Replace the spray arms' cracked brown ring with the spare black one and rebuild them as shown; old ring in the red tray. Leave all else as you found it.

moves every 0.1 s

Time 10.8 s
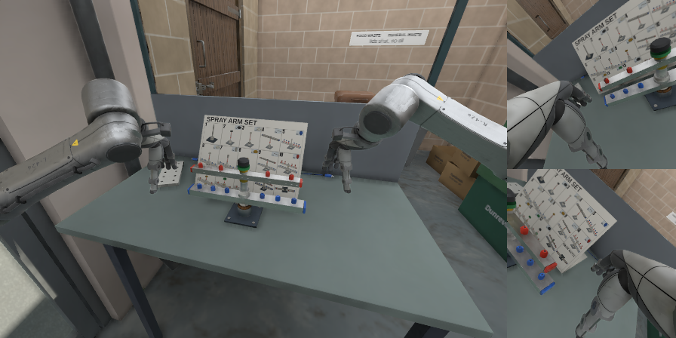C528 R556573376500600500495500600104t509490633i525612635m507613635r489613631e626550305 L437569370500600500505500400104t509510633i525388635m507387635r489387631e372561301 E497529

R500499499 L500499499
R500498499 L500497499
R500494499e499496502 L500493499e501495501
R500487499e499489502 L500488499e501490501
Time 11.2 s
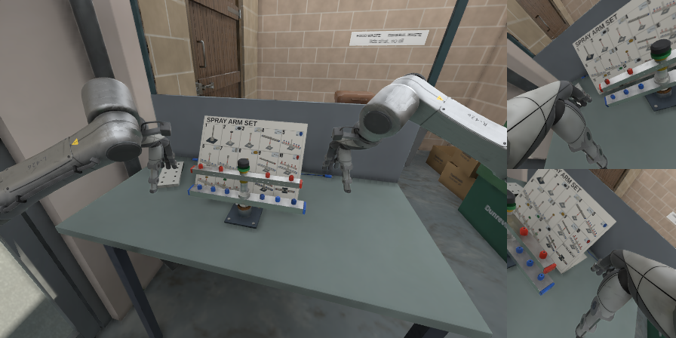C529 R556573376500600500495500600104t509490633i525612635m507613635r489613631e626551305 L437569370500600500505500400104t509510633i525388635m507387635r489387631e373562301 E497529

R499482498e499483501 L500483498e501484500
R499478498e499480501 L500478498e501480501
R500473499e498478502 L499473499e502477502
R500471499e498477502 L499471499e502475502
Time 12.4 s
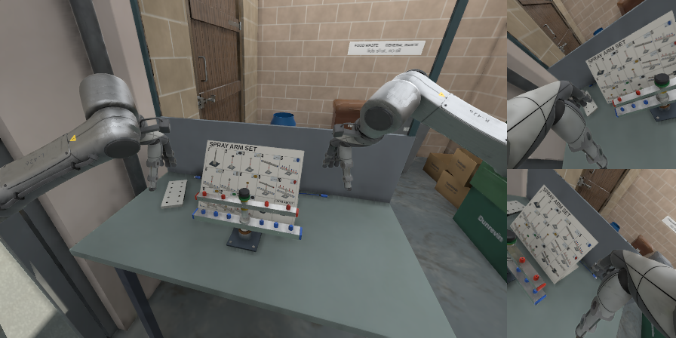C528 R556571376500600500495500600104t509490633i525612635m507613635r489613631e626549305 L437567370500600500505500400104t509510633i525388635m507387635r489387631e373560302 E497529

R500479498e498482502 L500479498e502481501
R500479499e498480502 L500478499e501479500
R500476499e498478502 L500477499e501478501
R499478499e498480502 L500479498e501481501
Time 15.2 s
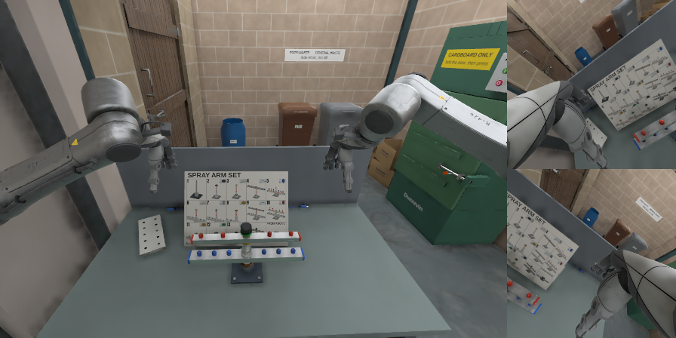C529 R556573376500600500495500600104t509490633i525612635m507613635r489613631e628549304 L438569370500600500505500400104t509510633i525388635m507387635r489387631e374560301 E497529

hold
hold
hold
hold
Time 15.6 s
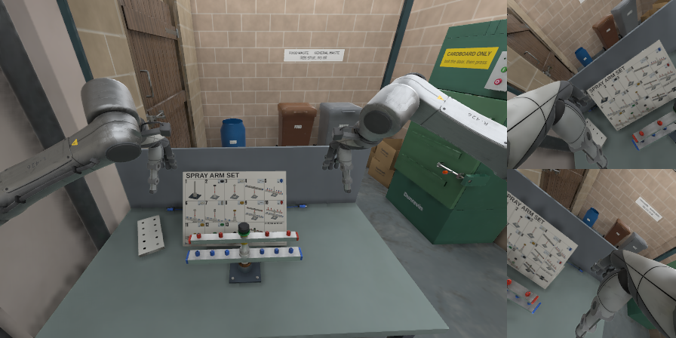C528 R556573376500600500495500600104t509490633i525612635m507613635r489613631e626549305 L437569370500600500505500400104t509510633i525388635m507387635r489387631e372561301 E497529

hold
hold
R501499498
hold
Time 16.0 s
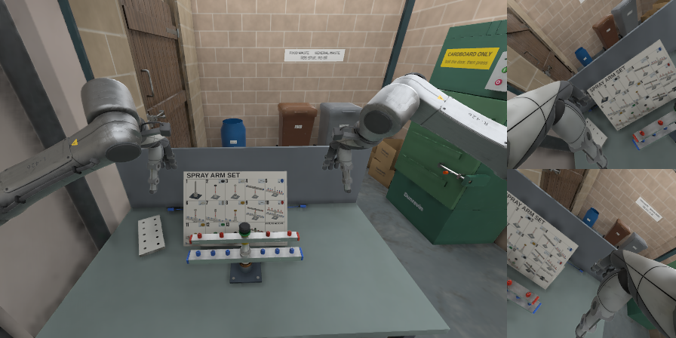C528 R556573376500600500495500600104t509490633i525612635m507613635r489613631e626549305 L437569370500600500505500400104t509510633i525388635m507387635r489387631e372561301 E497529

hold
E501505
E503524
E506548
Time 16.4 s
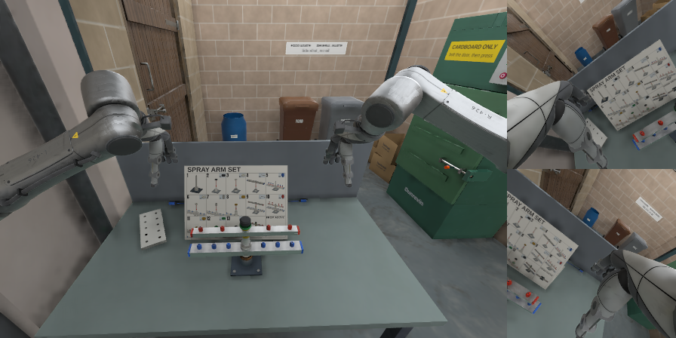C531 R557572376500600500495500600104t509490633i525612635m507613635r489613631e627548305 L438568371500600500505500400104t509510633i525388635m507387635r489387631e373560302 E498531

E508564
E507558
hold
hold
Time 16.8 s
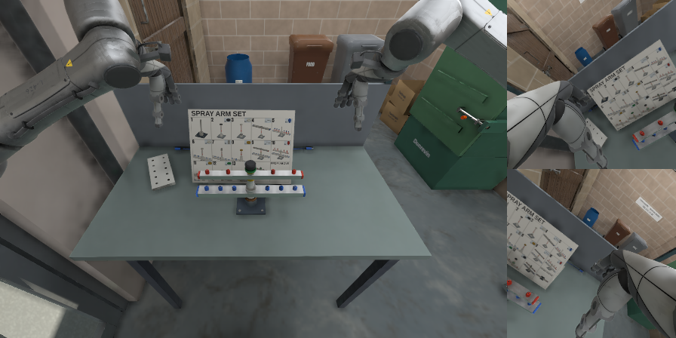C544 R561567377500600500498500600104t509490633i525612635m507613635r489613631e629544304 L442563375500600500502500400104t509510633i525388635m507387635r489387631e375555308 E499544

hold
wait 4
Lm500501500
Li498500500m499513501r500507501
Li495500500m498546486r499535497
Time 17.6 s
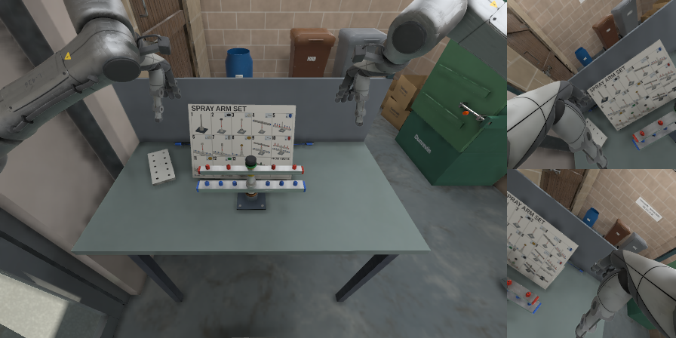C545 R561567377500600500498500600104t509490633i525612635m507613635r489613631e629543304 L442563375500600500502500400104t509510633i524388635m506392636r489389632e375555308 E499545

Li493500500m499556464r499564471
Li494500500m501544452r500557450
Lm501518466r500527448
hold
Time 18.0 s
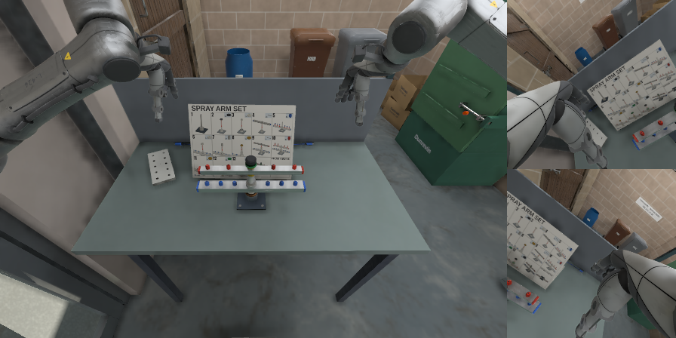C545 R561567377500600500498500600104t509490633i525612635m507613635r489613631e629543304 L442563375500600500502500400074t509510633i517388634m506452588r488457583e375555308 E499545

Lm501502493r501500490
Lm501500495r501500497
hold
Rm500499500
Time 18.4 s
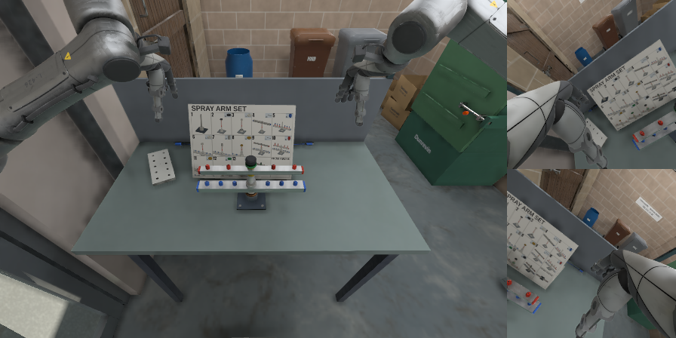C545 R561567377500600500498500600104t509490633i525612635m507613635r489613631e629543304 L442563375500600500502500400073t509510633i517388634m507453581r490457571e375555308 E499545

Ri497500500m499484499r500491501
Ri494500500m498457486r499460495
Ri493500499m500443461r500435467
Ri495500499m501457450r501446447
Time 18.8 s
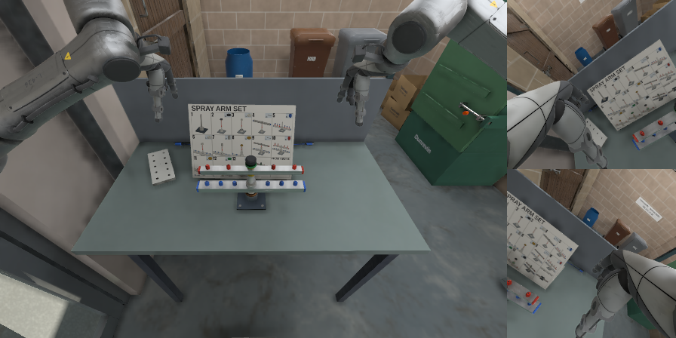C545 R561567377500600500498500600078t509490633i518612634m505557607r487554610e629543304 L442563375500600500502500400074t509510633i517388634m507452580r490457571e375555308 E499545

Rm502481464r502476454
Rr501496477
Rm500499495r500499492
Rm500500498r500501495
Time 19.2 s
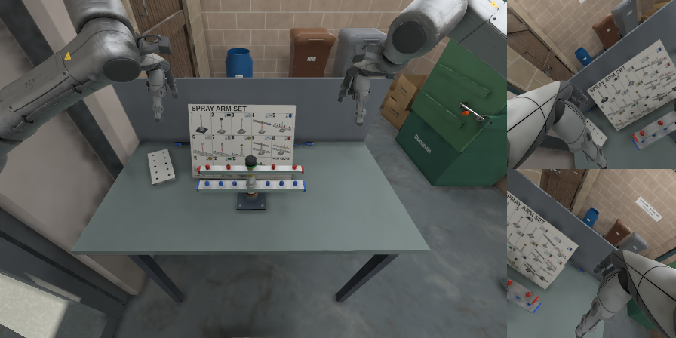C545 R561567377500600500498500600073t509490633i517612634m506547581r489542574e629543304 L442563375500600500502500400074t509510633i517388634m507452580r490457571e375555308 E499545

Rr500501496
R499499498
R496501496499500502500
R491504493498500506500e500502500
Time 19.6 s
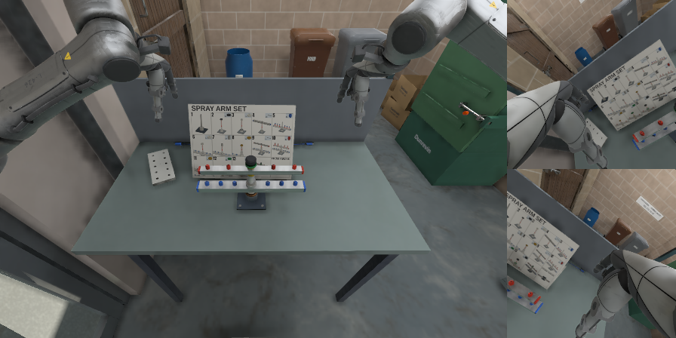C545 R559567376498600499498501600074t509490633i517612634m506547580r489543571e629544304 L442563375500600500502500400074t509510633i517388634m507452580r490457571e375555308 E499545

R486507489496500509500e501504499
R481508484494500513500e502506498
R476509480491500517500e502507498
R472509476489501520500e503507496
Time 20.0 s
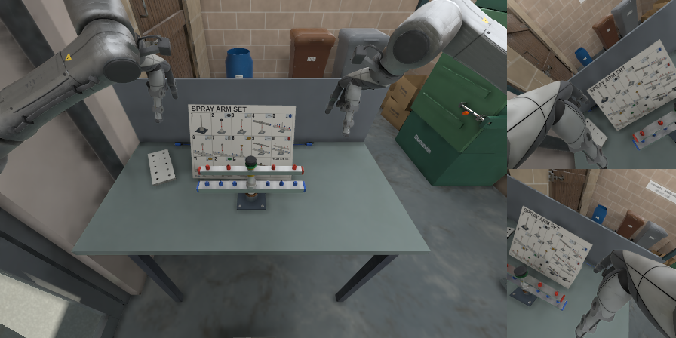C545 R550572369478597488497511599074t509490633i517612634m506547580r489543571e630546302 L442564375500600500502500400074t509510633i517388634m507452580r490457571e375555308 E499545

R468508471486503524500e505510495
R466504468482505527500e506511493 Le501501501
R466498466479507530500e507510492
R466492465475509533500e507511491
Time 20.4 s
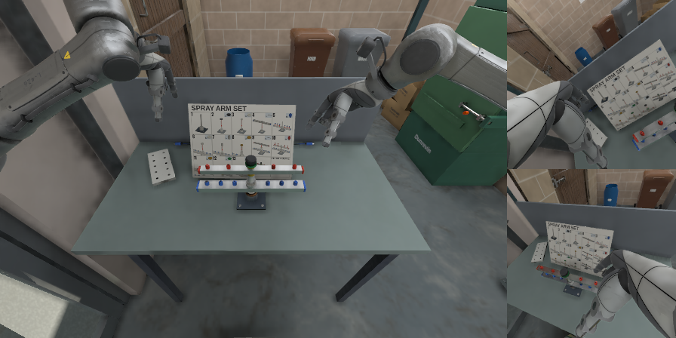C545 R534571355441575468496536593074t509490633i517612634m506547580r489543571e633547299 L442563375500600500502500400074t509510633i517388634m507452580r490457571e375554308 E499545

R468486467470512535500e507513490
R472479473465516535500e508513488
R478474480460519536500e508514487
R485470490455521536500e508512487
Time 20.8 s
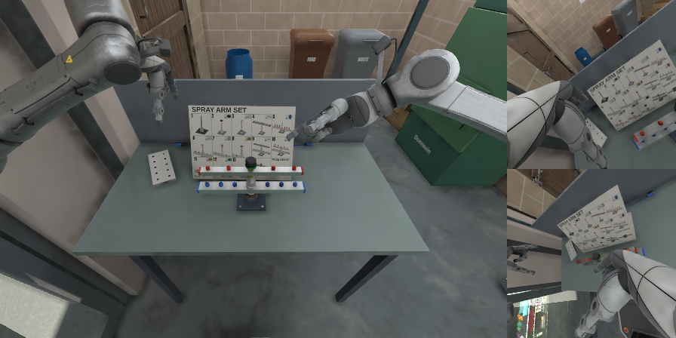C545 R522561345408516463487576564074t509490633i517612634m506547580r489543571e637553293 L442564375500600500502500400074t509510633i517388634m507452580r490457571e375555308 E499545

R493469504450524536500e508513487
R501469519446527536500e508511486
R510472533442530536500e507508487
R518477545438532535500e504505492
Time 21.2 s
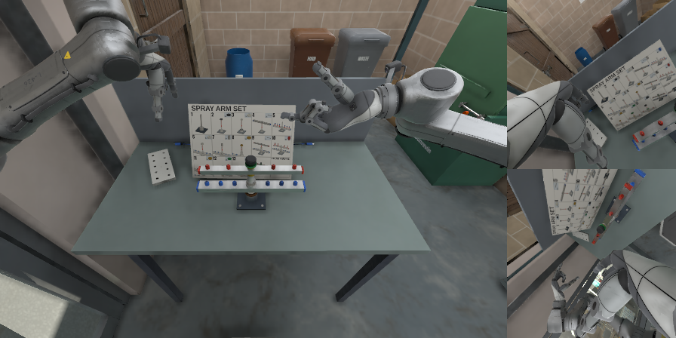C545 R523545357411457516457590504074t509490633i517612634m506547580r489543571e640555287 L442563375500600500502500400074t509510633i517388634m507452580r490457571e375554308 E499545

R524484554434534536500e502502496
R528491558433534537500e501498498
R529499553434533536500
R527507543438531534500
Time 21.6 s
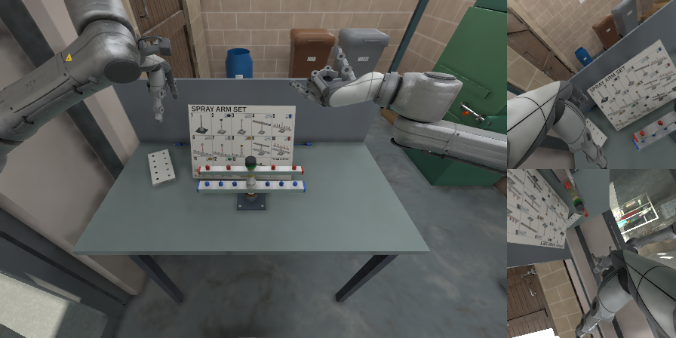C545 R537544383458476588413537469074t509490633i517612634m506547580r489543571e641553286 L442564375500600500502500400074t509510633i517388634m507452580r490457571e375555308 E499545

R525513531441530533500
R521518520444530533500
R518522509448530531500e496489508
R515526500451529528500e496486507
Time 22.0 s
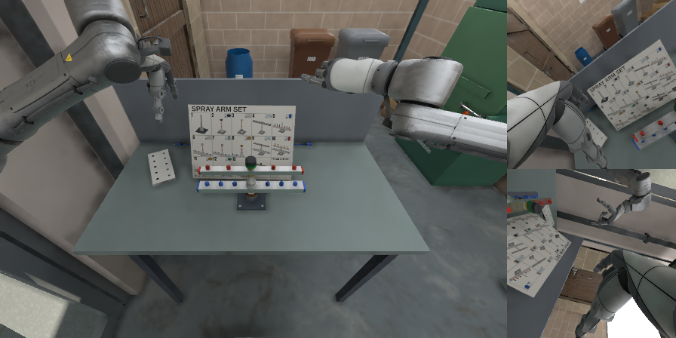C545 R547556391495542590402479504074t509490633i517612634m506547580r489543571e640549288 L442564375500600500502500400074t509510633i517388634m507452580r490457571e375555308 E499545

R513526493454529526500e496486507
R511527486458529522500e495487507
R508524481462528519500e496486506
R507522478466527516500e495487506
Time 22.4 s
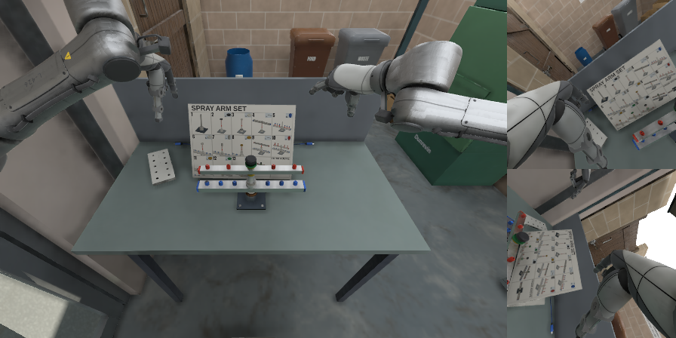C545 R552569384503586550425469558074t509490633i517612634m506547580r489543571e639542290 L442563375500600500502500400074t509510633i517388634m507452580r490457571e375554308 E499545

R506519476470525512500
R506516476474522509500
R505513477478520507500
R504510480482517505500
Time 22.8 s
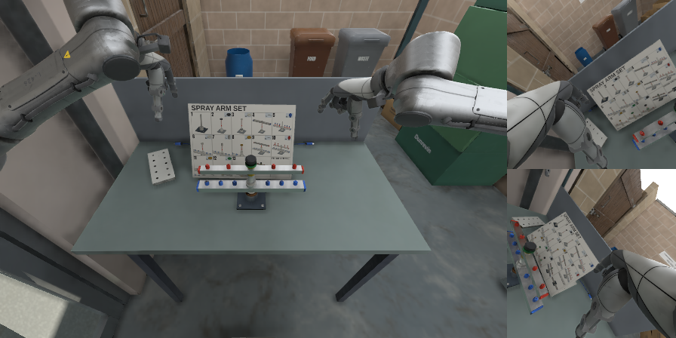C545 R554576373501599515452488587074t509490633i517612634m506547580r489543571e638538291 L442563375500600500502500400074t509510633i517388634m507452580r490457571e375554309 E499545

R503508483485514503500
R502505486489511502500
R501503490493507501500
R501501494496504500500
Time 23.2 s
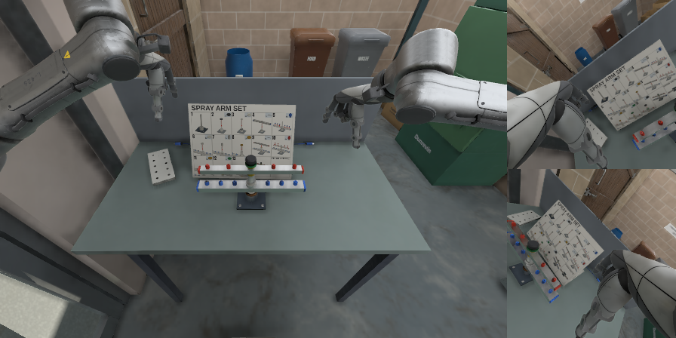C545 R555579368499600501465499594074t509490633i517612634m506547580r489543571e637537291 L442563375500600500502500400074t509510633i517388634m507452580r490457571e375554309 E499545

hold
hold
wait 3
R499498498
hold
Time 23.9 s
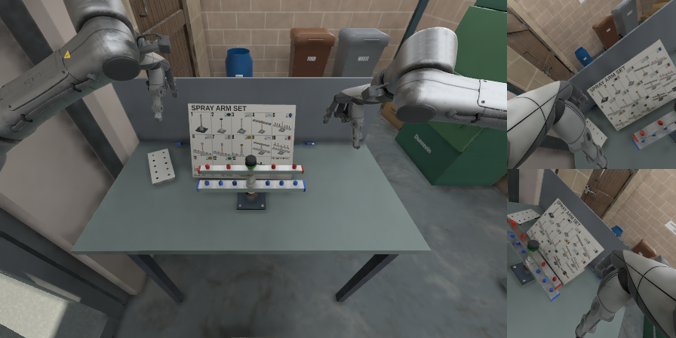C545 R555578367500600500465500594074t509490633i517612634m506547580r489543571e637536292 L442563375500600500502500400074t509510633i517388634m507452580r490457571e375554309 E499545

hold
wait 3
R499506500500498500500t501505501i500491502 L507503498500504500500t501495501i500508501
R497514502500497500500t501509501i499488502 L515507498500509500500t501491501i499512501
R496525505500496500500t502511500i500487501e497512507 L523511499500514500500t502489501i500512501
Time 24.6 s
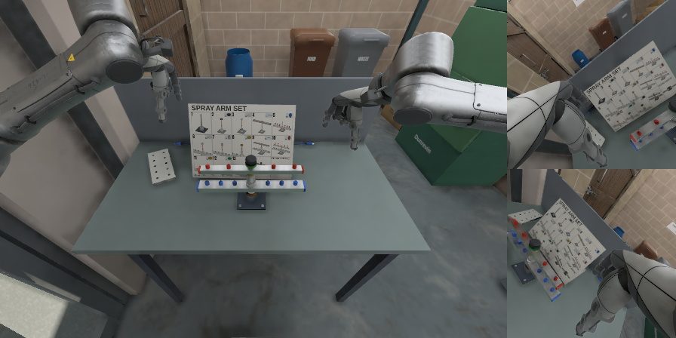C545 R555581368500600500463500593064t510495634i516604636m506547580r489543571e637538292 L446564375500600500496500400064t510505634i516396635m507452580r490457571e376555310 E499545

R495533506501494500500t502510500i500489498 L528514499500517500500t502490500i500510500
R494536507501493500500t502509499i500490495 L531515498500518500500t501491500i500510500
R494535506500494500500t502509496i500490492 L531515498500519499500t502491500i500510500
R495526504500495500500t502510492i500491490 L530515498500519499500t502490500i500510500
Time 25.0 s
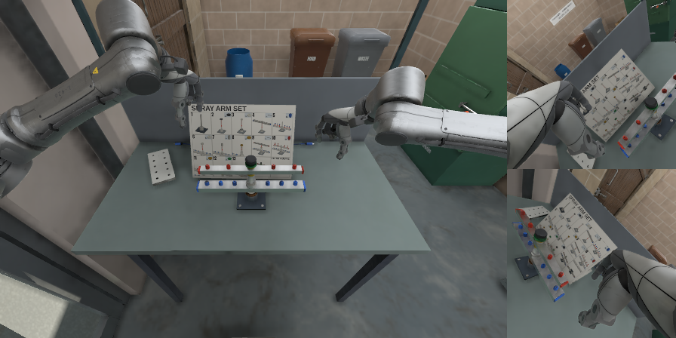C545 R552596371500600500455500589043t512509633i516588630m506547580r489543571e636546295 L458571375500600499470499405045t512492634i516410635m507452580r490457571e380560312 E499545

R496517502501497500500t503510490i500496495 L529515497500519499500t502491500i500505500
R497508500t501504495i500497497 L530515497500519499500t501492500i500505500
Rt501503497 L530514498501519499500t499499500i500505500m500500499
R500499499t500502498 L530514498501519500500t500503500i500501500m500501500
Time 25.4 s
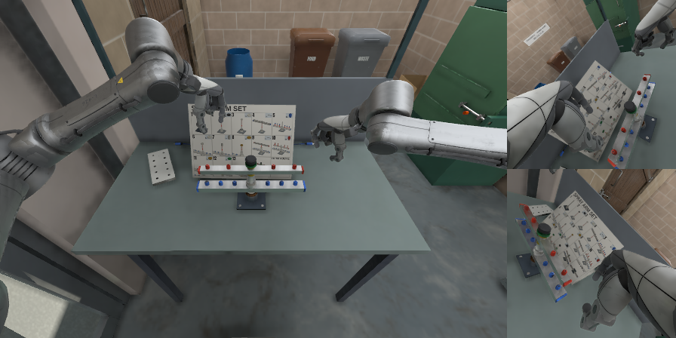C545 R551601372500600500453500588031t514517624i516582624m506547580r489543571e635549296 L471578375500600500444500417031t513483634i516418635m507452580r490457571e386565316 E499545

L530514498500519500500t500501500i500501500
Rt499501502i500497499 L530515498500519499500t501497500i500499500
Rt500499501i500499500 L530515498500518499500t501496500
Rt500501499i500501500 L530518498500518499500t500494499i500506499m500500499r500500499
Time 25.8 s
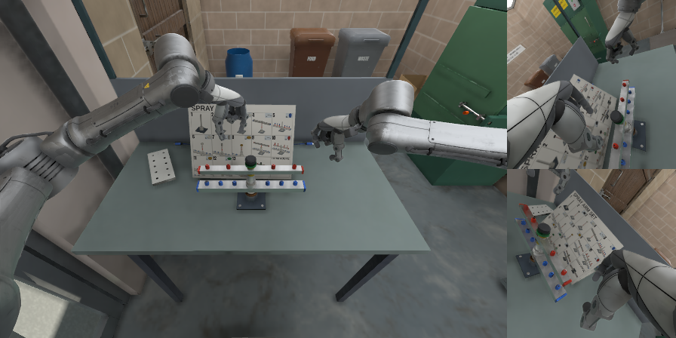C545 R552601372500600500453500588029t514519624i517580623m506547580r489543571e635549296 L484584374500600500423499436030t513482634i516418635m507453580r490457571e394568319 E499545

L529521498500518499500t500498500i500501500m500499500r499500500
Ri500501500 L524528498501515499500i500499500
L517533498501510500500
L508528499500505500500
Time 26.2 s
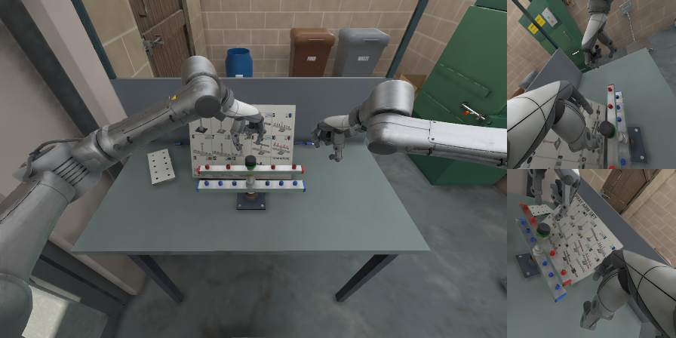C545 R551601372500600500453500588028t515520622i517582623m506547580r489543571e635549296 L495596374500600500411500454028t513480634i516419635m507453580r489457571e401574321 E499545

L502519498500506499500r501500500
L498510498500523499500
L498503498500543500500
L499498499500553500500
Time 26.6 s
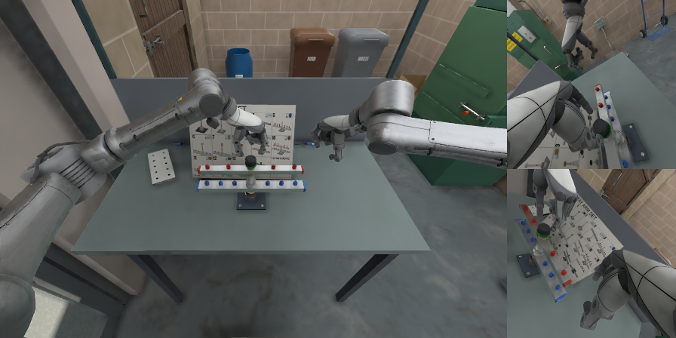C545 R552601372500600500453500588028t515520622i517582623m506547580r489543571e635549296 L496602374499600500401499486029t513480634i516418635m507452580r490456571e403574323 E499545

L500497499500556500500
L499497499500556500500
L499497498499556500500
L499497497499557500500e559472516
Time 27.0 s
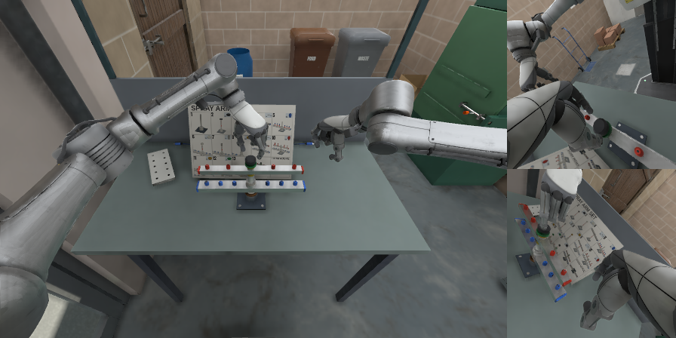C545 R552601372500600500453500588028t515520622i517582623m506547580r489543571e635549295 L495602374500600500422500562029t513480634i516418635m507452580r490456571e420566330 E499545

L499497497500553500500e553461513
L498497498500533501500
L498497499500512501500
L497498498
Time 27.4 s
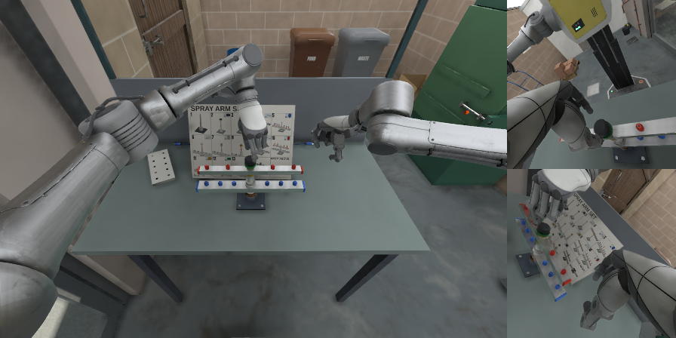C545 R551601372500600500453500588028t515520622i517582623m506547580r489543571e634549296 L495602374501600500461500592029t513480634i516418635m507452580r490456571e432557333 E499545

hold
L498499499500500501500
L500499499
hold
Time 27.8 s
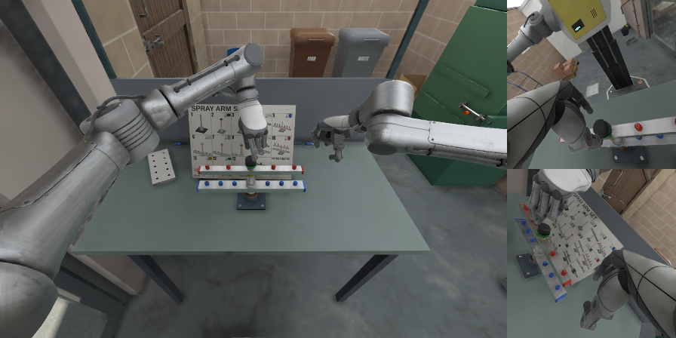C545 R551601372500600500453500588028t515520622i517582623m506547580r489543571e635549295 L495602374500600500462500592029t513480634i516418635m507452580r490456571e434557333 E499545

L499499498
hold
L497499498
R498499499 L496498497
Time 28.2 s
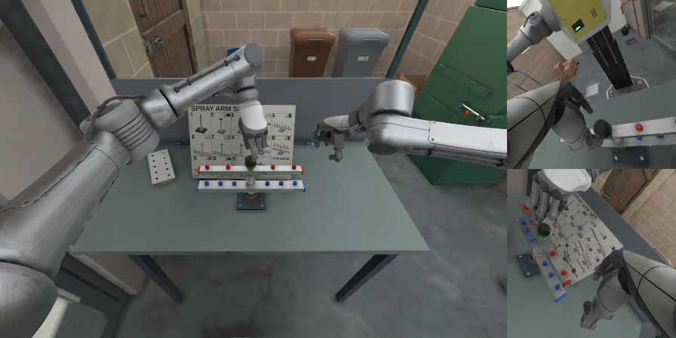C545 R551601372500600500453500588028t515520622i517582623m506547580r489543571e635549296 L495602374500600500462500592029t513480634i516418635m507452580r490456571e433557333 E499545

hold
hold
hold
L499504498e504497501
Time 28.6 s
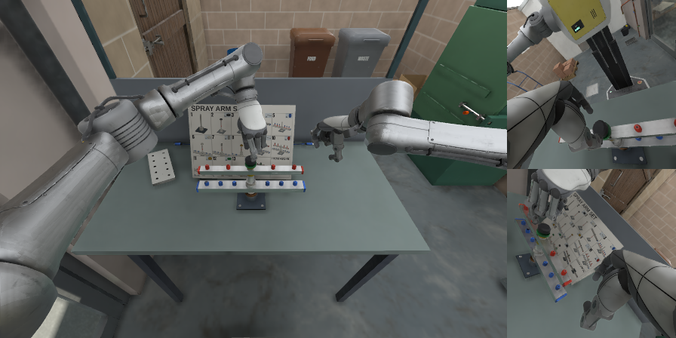C545 R551601372500600500453500588028t515520622i517582623m506547580r489543571e635549296 L494602373500600500462500592029t513480634i516418635m507452580r490456571e433557333 E499545

L500509499e504496500
L500512499e504497500
L499513499e505502500
L499512499e506505500
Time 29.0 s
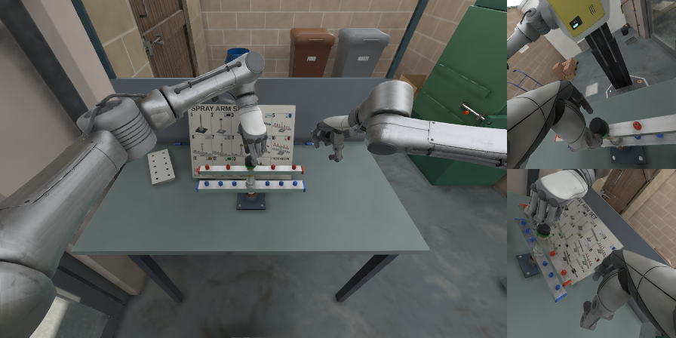C545 R551601372500600500453500588028t515520622i517582623m506547580r489543571e635549296 L495607374500600500462500592029t513480634i516418635m507452580r490456571e433556333 E499545

L499510499e506505500
L499505499501500499500
hold
R498498498
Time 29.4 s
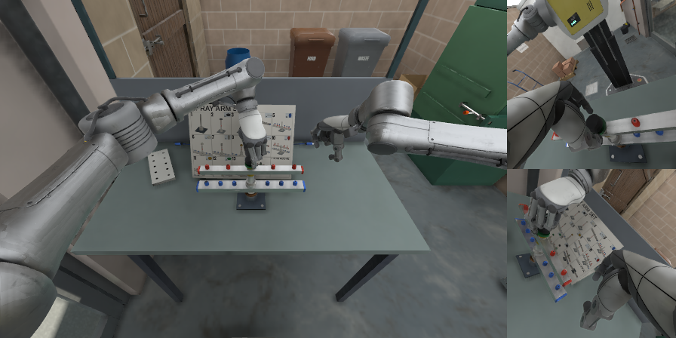C545 R551601372500600500453500588028t515520622i517582623m506547580r489543571e635549296 L495609374500600500462500592029t513480634i516418635m507452580r490456571e432557333 E499545

Lt500498500i500501500
Lt501495500i500505500
Lt501495500
Lt501495500i500504500
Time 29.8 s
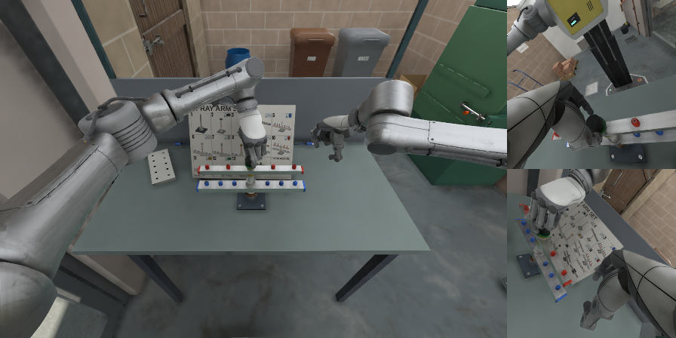C545 R551601372500600500453500588028t515520622i517582623m506547580r489543571e635549296 L495609374500600500462500592023t514476634i516422635m507452580r490456571e432557333 E499545

Lt501496500i500504500
Lt501496500i500504500
Lt500500499i500504500
Lt500501500i500505500
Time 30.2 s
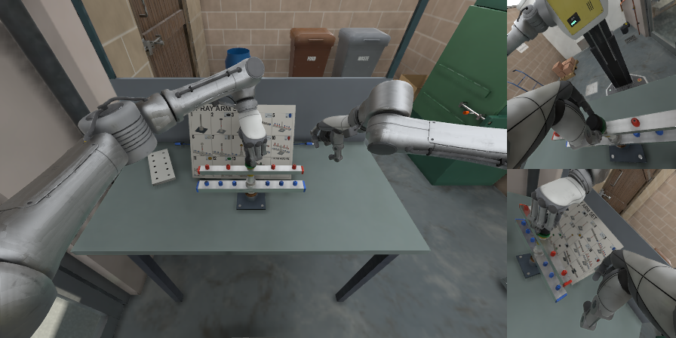C545 R551601372500600500453500588028t515520622i517582623m506547580r489543571e635549296 L495609374500600500462500592019t514474634i516426636m507452580r490456571e432557333 E499545

Lt500498500i500501500
Lt501486497i501511497m500501498r500500498
Lt502474493i503522493m500500496r500500497
Lt503468489i505529489r500500497
Lt503469490m500500497r500500497
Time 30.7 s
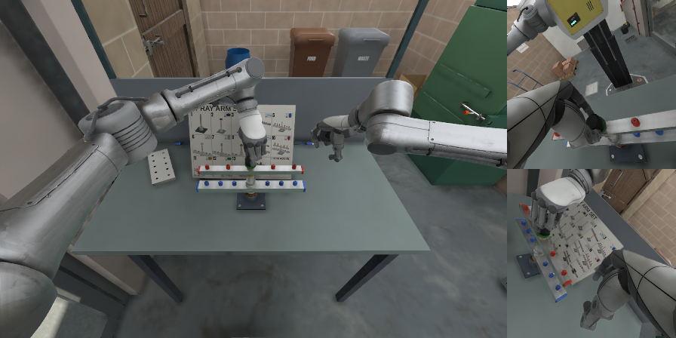C545 R551601372500600500453500588028t515520622i517582623m506547580r489543571e635549296 L495609374500600500462500592015t515472634i518428635m507453577r490456568e433557333 E499545

Lt503469489i504530488m500500497r500500497
Lt503469489m500500497r500500497
Lt503469489m500500497r500500497
L499499497500501500500t504469489m500500497r500499497
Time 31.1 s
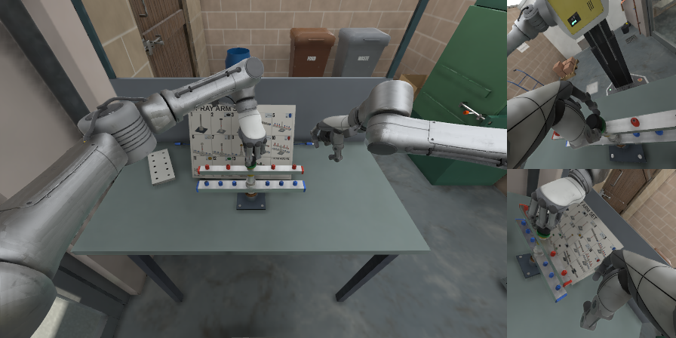C545 R551601372500600500453500588028t515520622i517582623m506547580r489543571e635549296 L495609374501600500461500592011t515471634i530434635m507453573r490456565e432557333 E499545

L500499497500500500500t505468489m500500497r500499497
L500498497500493500500
L499499497500483500500t507468488i491525488m500500497r499499498
L500499497500468500500t508468488m500499497
